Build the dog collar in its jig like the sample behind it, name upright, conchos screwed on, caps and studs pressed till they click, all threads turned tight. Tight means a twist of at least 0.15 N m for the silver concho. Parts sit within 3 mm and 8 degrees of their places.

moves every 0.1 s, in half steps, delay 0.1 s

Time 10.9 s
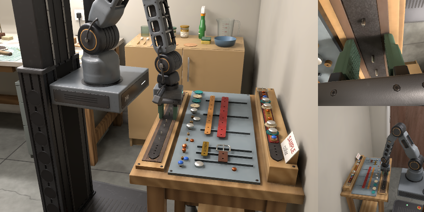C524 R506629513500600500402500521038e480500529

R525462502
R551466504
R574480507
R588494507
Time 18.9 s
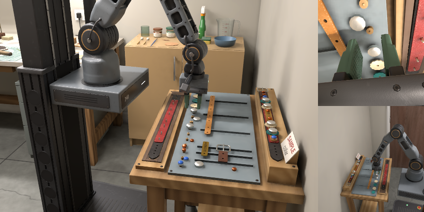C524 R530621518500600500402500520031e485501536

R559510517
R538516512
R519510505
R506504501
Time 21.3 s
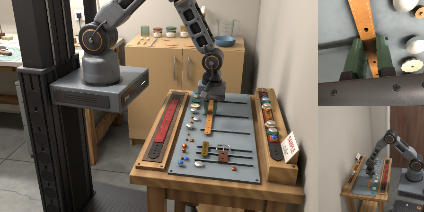C524 R544629522501600500402501521018e497510536

R477466493
R455464485
R430476478
R413490475
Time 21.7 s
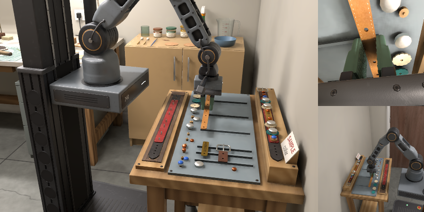C524 R539623521501600500402501520018e491505536

R407498474
R407500472
R411502473
R422504478500500502500
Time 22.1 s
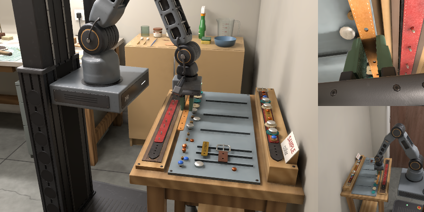C524 R520622515501600500402501521018e480499534

R441510483
R460514488
R479512495
hold
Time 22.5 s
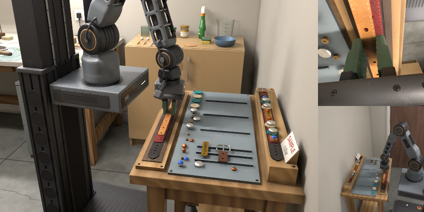C524 R506624511501600500402500521018e476497531

hold
hold
hold
R502502498
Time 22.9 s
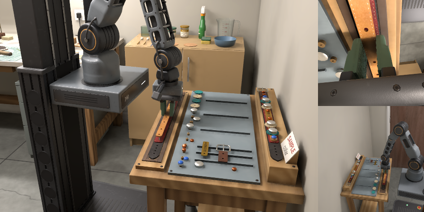C524 R505624511500600500402500520018e476497530

R502506498
R500510500
R500510500
R500510500
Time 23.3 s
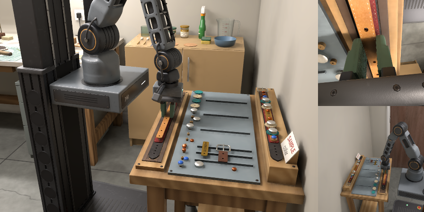C524 R505626510500600500402500521018e477498529

R500512500
R500512500
hold
R500502500
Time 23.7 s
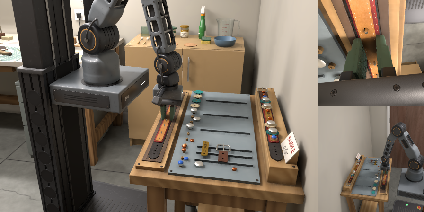C524 R505628510500600500402500521018e479500528

hold
hold
hold
R500500500500500500513
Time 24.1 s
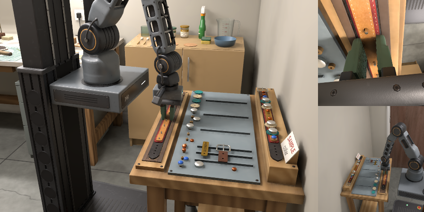C524 R505628510500600500402500520018e479500528

hold
hold
hold
hold
